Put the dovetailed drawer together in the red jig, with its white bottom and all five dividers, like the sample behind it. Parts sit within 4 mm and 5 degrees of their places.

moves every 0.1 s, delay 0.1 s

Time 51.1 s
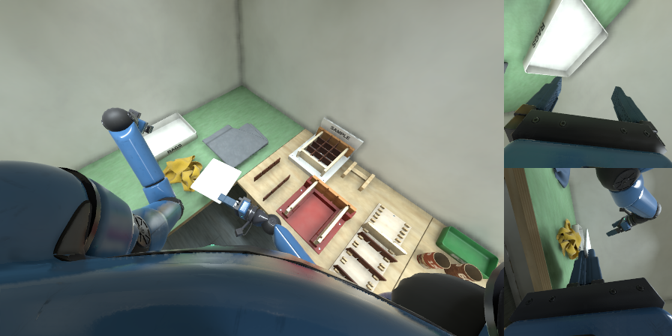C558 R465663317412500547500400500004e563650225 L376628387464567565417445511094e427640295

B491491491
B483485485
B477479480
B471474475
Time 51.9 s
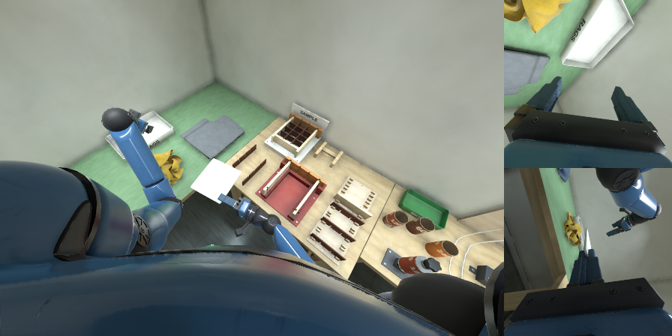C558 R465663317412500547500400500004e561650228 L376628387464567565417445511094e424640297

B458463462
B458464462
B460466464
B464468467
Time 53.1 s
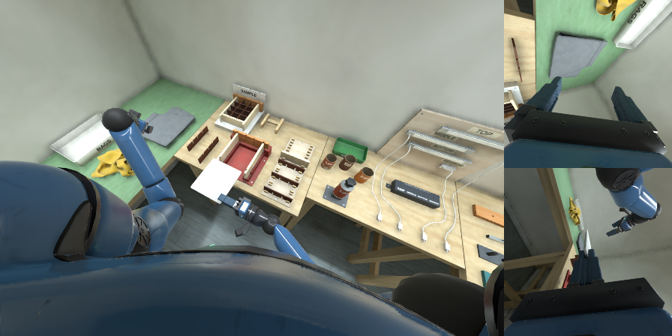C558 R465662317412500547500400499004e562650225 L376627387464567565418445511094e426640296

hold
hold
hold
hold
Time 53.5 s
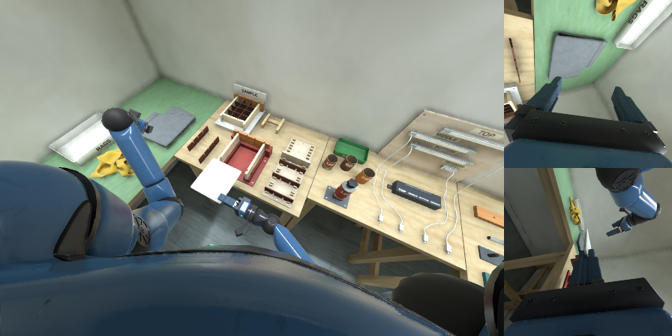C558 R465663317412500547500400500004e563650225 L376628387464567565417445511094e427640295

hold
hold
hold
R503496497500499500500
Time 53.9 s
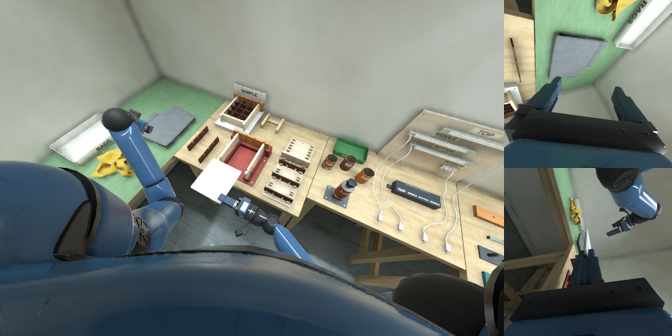C558 R465663317412500547500400500004e563650225 L376628387464567565417445511094e427640295

R506494494
R506504495500499501500
R503519497
R501533500
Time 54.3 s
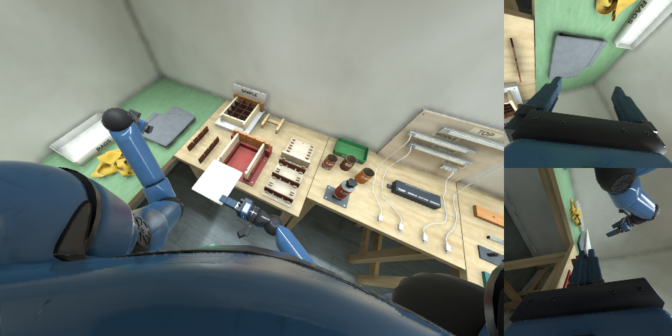C558 R467664315411500546500400500004e563650223 L376628387464567565417445511094e427640296

R500541501
R500536500
R500526500
R500514499
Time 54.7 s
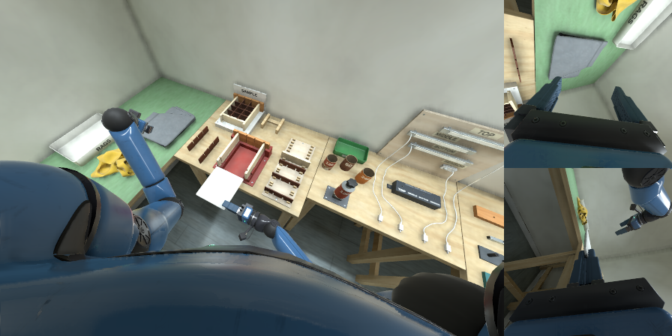C558 R467679315411500546501400500004e561650226 L376628387464567565417445511094e427640295

R500505499
hold
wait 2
R500499501
R501499502
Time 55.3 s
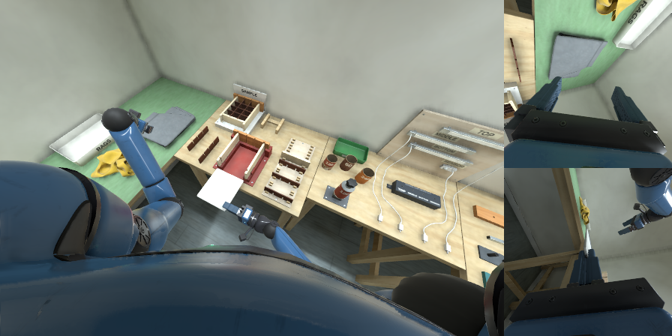C558 R467682315411500546500400500004e560650227 L376628387464567565417445511094e427640295

R502499503
R502499504
R502498504
R503498504
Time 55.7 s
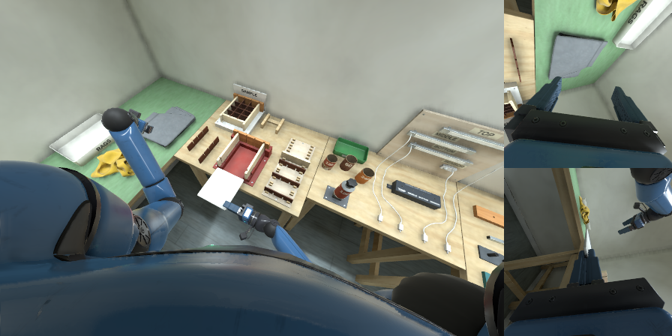C558 R468682316411500546500400500004e560650228 L376628387464567565417445511094e427640295

R503499505501500499500
R502499505
R502499505
R503499505
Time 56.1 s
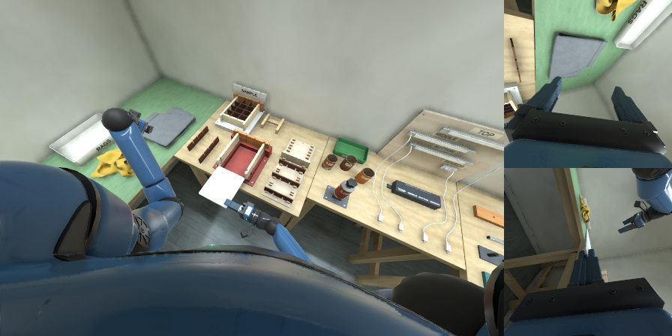C558 R469682318411501545499400500004e559651228 L376628387464567565417445511094e427640295

R503499504
R502499504
R502499505
R503499505
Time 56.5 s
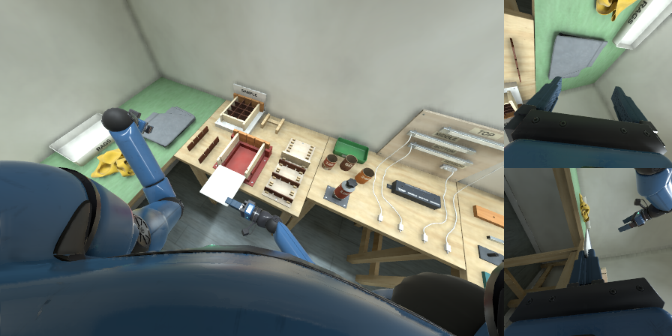C558 R470682320411501545499400500004e558651229 L376628387464567565417445511094e427640295

R503499505
R502499504
R503499504
R503499505
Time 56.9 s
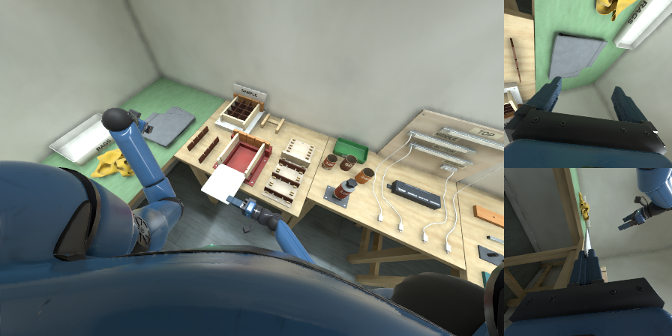C558 R471681323411501545499400500004e557651230 L376628387464567565417445511094e427640295

R502499505
R502499504
R503499504
R503499505
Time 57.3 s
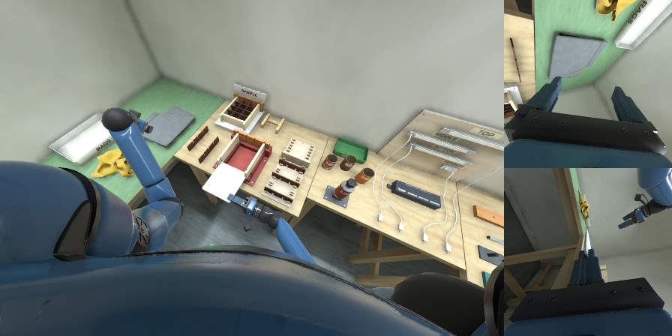C558 R472681325411501545499400500004e557651231 L376628387464567565417445511094e427640295

R503499505
R502499504
R502500504
R503499505
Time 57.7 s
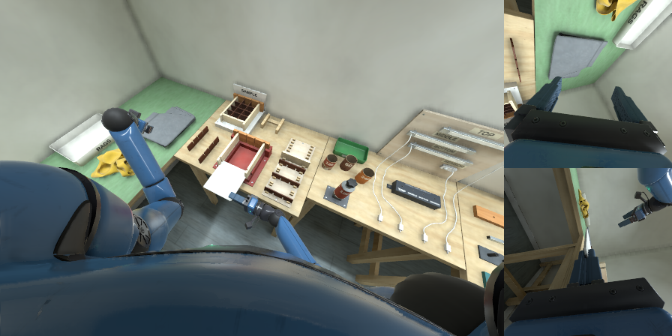C558 R473681327411501545499400500004e556651232 L376628387464567565417445511094e427640295

R503499505
R503499505
R502499504
R502499504
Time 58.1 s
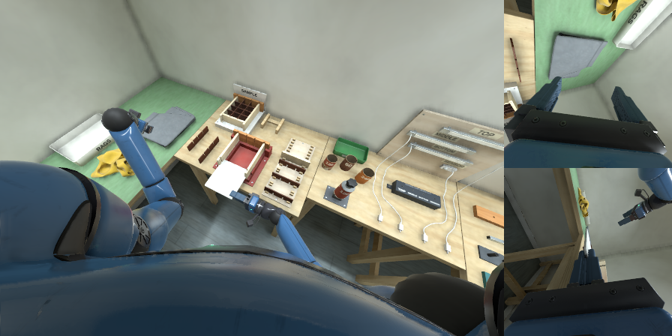C558 R474681329411501546499400500004e555651234 L376628387464567565417445511094e427640295

R503499504
R503499505
R503499505
R502499504
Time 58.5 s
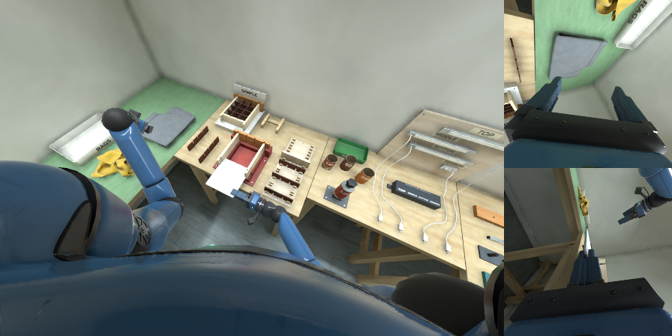C558 R475681331411501545499400500004e555651235 L376628387464567565417445511094e427640295

R502499504
R503499505
R503499504
R502499503
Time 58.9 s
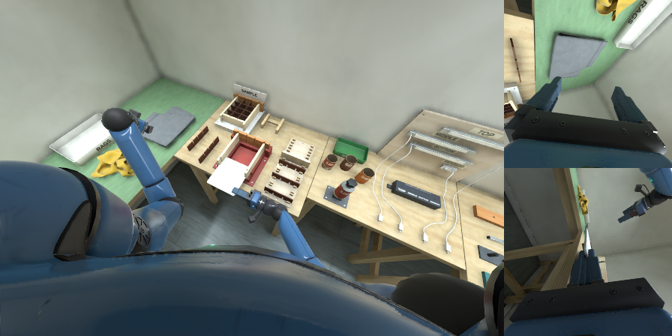C558 R476681333411501545499400500004e554651237 L376628387464567565417445511094e427640295

R501499502
hold
hold
R500500500500500500515
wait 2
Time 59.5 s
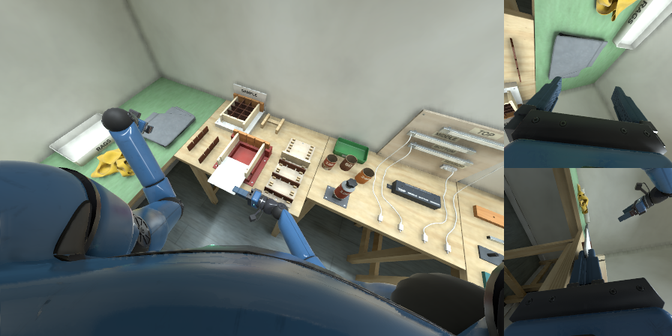C558 R477681334411501545499400500004e554651237 L376628387464567565417445511094e427640295

hold
hold
hold
R499500498
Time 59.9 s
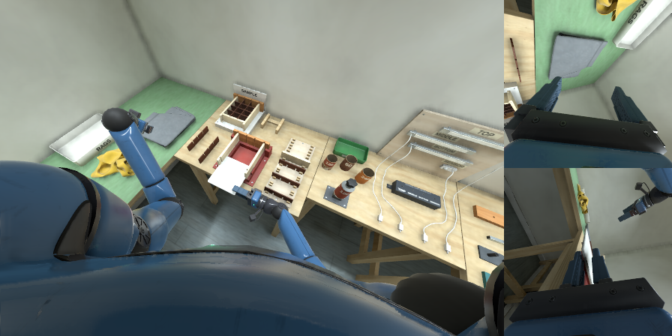C558 R477681334411501545499400500019e554651237 L376628387464567565417445511094e427640295

R496500492
R493500485
R488499475
R484495469
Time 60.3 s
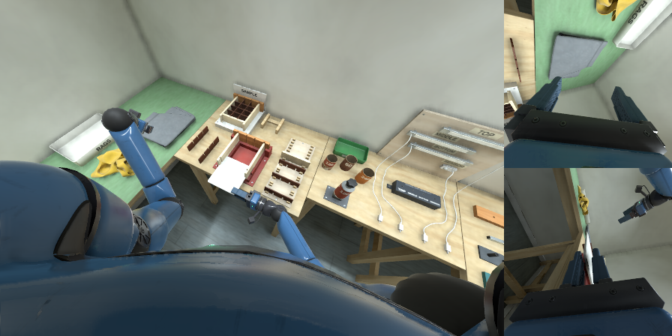C558 R475682331411501545499400500019e555651235 L376628387464567565417445511094e427640295

R488483477
R494472489501499499497
R495473498505499493500
R493480503509499485500
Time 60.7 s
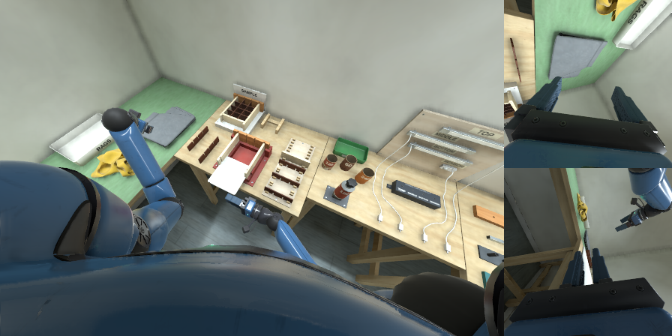C558 R470675322411501545498400500019e559650228 L376628387464567565417445511094e427640296

R491491506512497478500
R489499508515496473495
R488503509517494470500
R488503510518491467500
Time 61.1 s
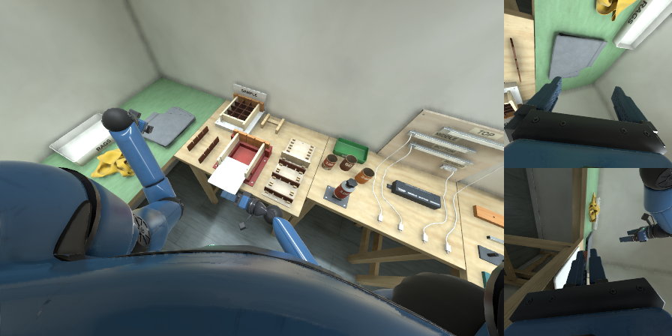C558 R466670324412521544469407481011e558651229 L376628387464567565417445511094e427640295

R489504510517488466500
R490504510516486466496
R490503510515483467500
R490503509514480468500
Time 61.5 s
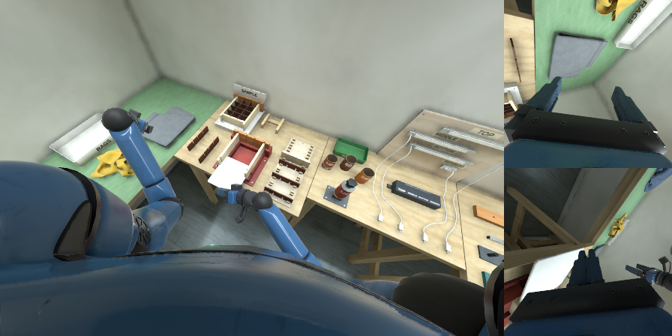C558 R461671328423551539436440452005e552651240 L376628387464567565417445511094e427640295

R490503508512478469500
R490502508511477470495
R491504507508478474500
R493508505505481479500
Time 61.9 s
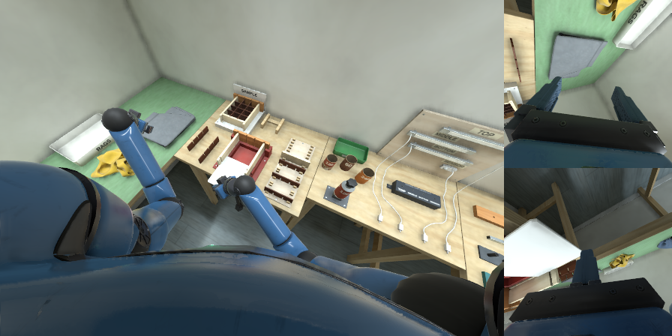C558 R457672332443577529439484423000e539648255 L376628387464567565417445511094e427640295

R496512503503488486500
R498516501501494494500
R500516500500498498500
R501514500
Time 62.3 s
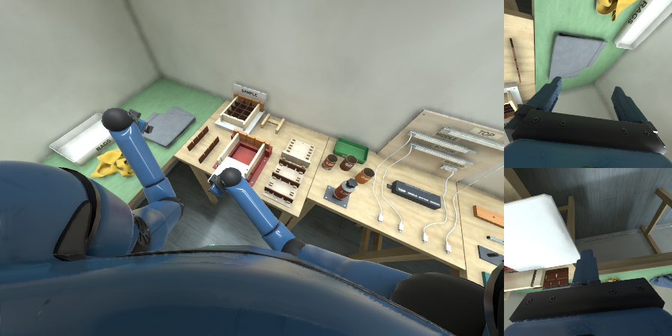C558 R454678333456587523454500411000e532645261 L376628387464567565417445511094e427640295

R502513502
R504512506
R506507512
R508502516
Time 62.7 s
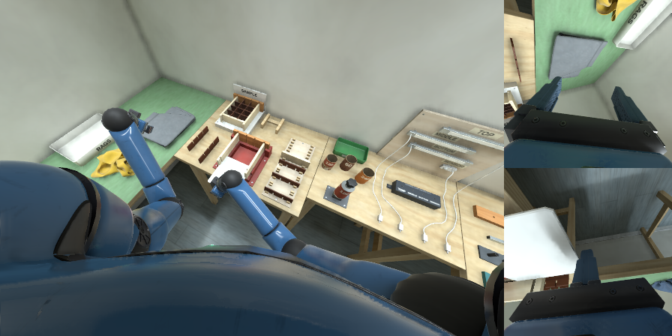C558 R455684335456587523454501411000e533645261 L376628387464567565417445511094e427640295

R510500519
R510500519
R511499519
R510499519
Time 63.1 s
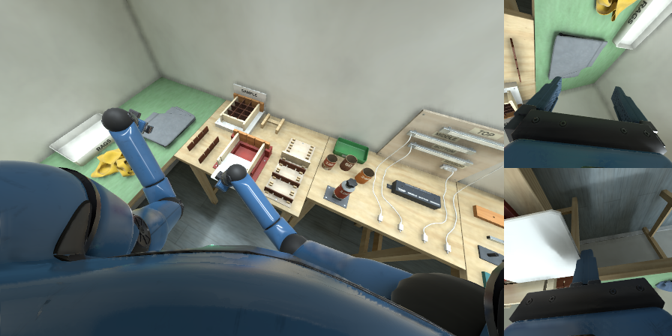C558 R459685342456587523454500411000e533644265 L376628387464567565417445511094e427640295

R510500519
R510500519
R510499519
R510499519
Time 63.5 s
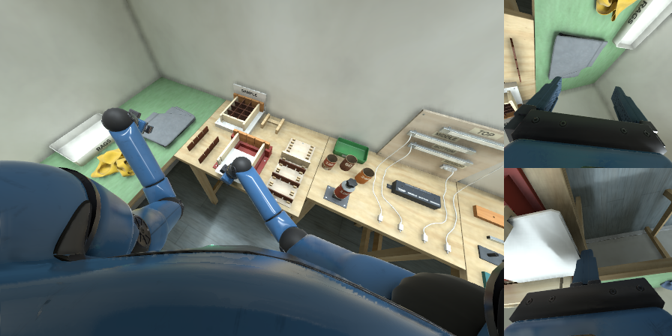C558 R463684351456587523454500411000e532642270 L376628387464567565417445511094e427640295

R510500519
R510500519
R509499517
R508499514
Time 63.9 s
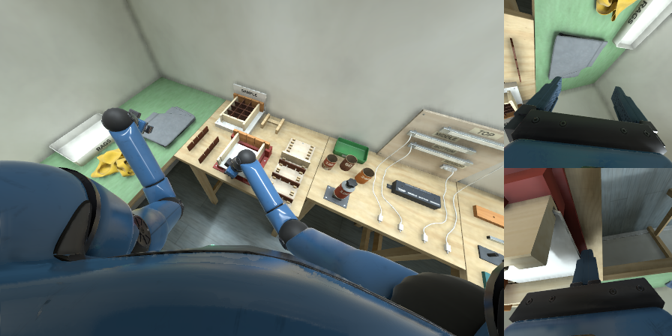C558 R468684359456587523454500411000e532639276 L376628387464567565417445511094e427640295

R506500510
R504500507
R503500505
R502499504
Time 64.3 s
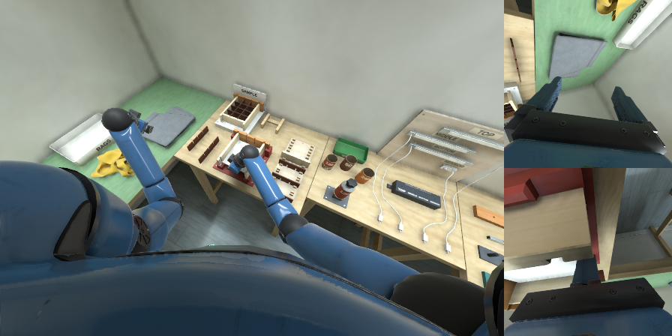C558 R471684364456587523454500411000e532638279 L376628387464567565417445511094e427640295

R501499502
hold
hold
R499491499
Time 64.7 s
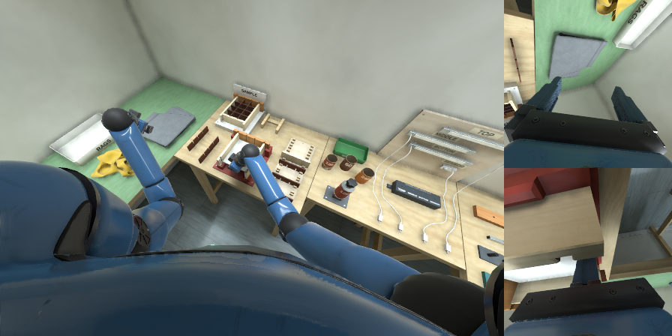C558 R471684365456587523454500411000e533637280 L376628387464567565417445511094e427640295

R498479497
R498463496
R499450496500501500510
R503448499498504502506
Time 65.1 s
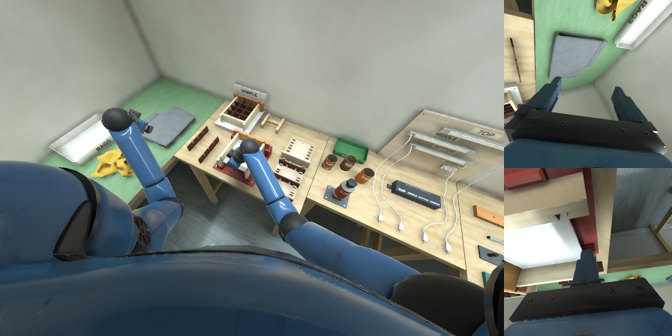C558 R470672364456587524453501412000e532637280 L376628387464567565417445511094e427640295

R508457503494509503513
R518475509489519506500
R527491514485528509515
R533501515482533510500
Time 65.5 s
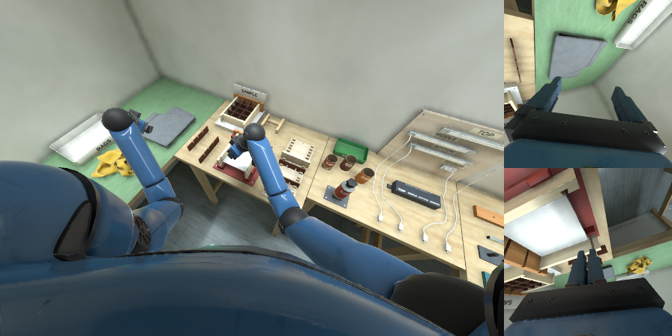C558 R476657367455586523436487424016e532635284 L376628387464567565417445511094e427640295

R535503515481535510505
R535503514481535511500
R535503513481535511500
R536503512480535511500
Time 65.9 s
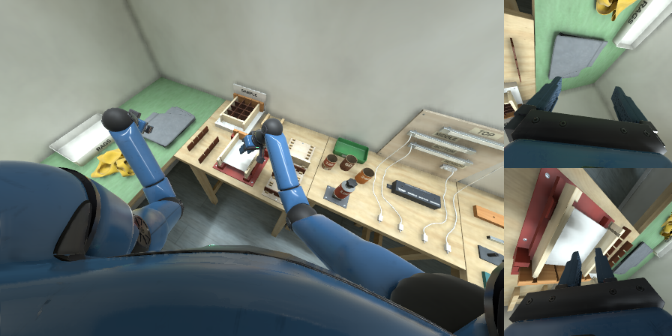C558 R491658373453585523413459474028e539635287 L376628387464567565417445511094e427640295

R536502511480535511500
R536503510481535511500
R537503509481535512500
R537503508480535512500
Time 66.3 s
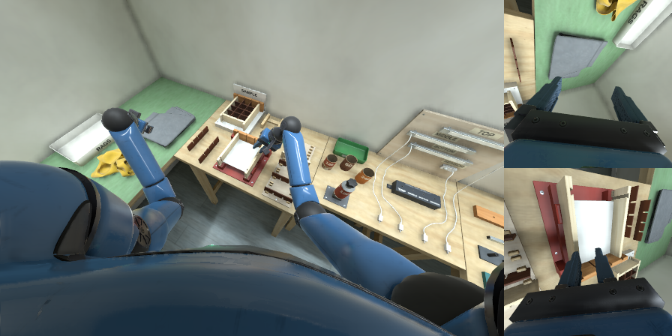C558 R507660378451584523423446534028e546634289 L376628387464567565417445511094e427640295

R537502507480535512500
R537502506480535512500
R537503505480534512500
R537503504480534513500
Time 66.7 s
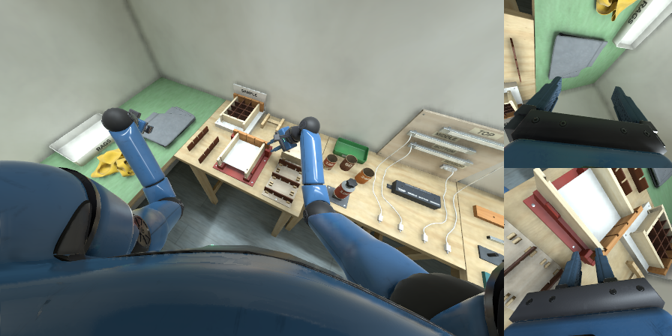C558 R524661381448582524465453581028e553634289 L376628387464567565417445511094e427640295

R537503503480534513500
R537503502480534513500
R536503501480532513500
R531507500483528512500
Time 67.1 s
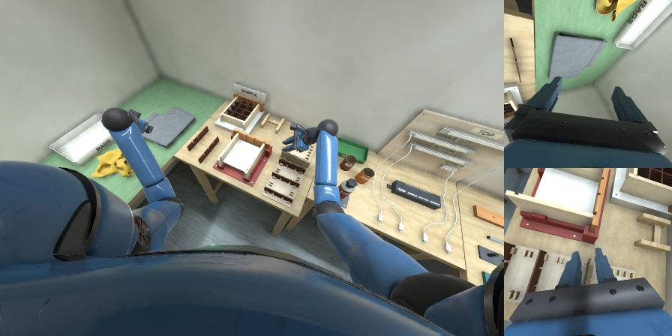C558 R540662382445579528519480596028e561634289 L376628387464567565417445511094e427640295

R524511501487522509500
R514517500492512505500
R505519500497505502500
R501514500
